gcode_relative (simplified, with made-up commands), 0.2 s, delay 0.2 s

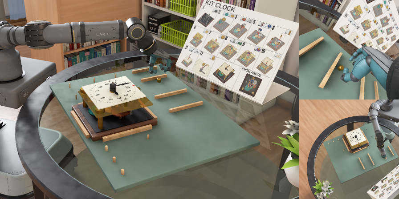R 650 138 47, 0 0 -100, 76 65 0, 16, tips 14 19 90, 14 59 92, 6 37 62. Base. Camera 1010 -1084 649, -27 83 -49, 95 33 3

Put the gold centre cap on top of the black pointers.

G91 G1 X-0.4 Y-1.9 Z-14.4
